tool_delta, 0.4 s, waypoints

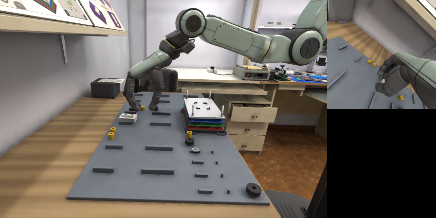R -51 192 537, 0 100 1, -100 0 -1, 24, tips 20 35 148, 30 78 150, 8 79 149, -13 48 79. Base. Camera 281, 1 36 93, 100 -3 0

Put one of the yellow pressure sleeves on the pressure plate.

R534589515500501499499t500499500i500500500m501499500r500500501
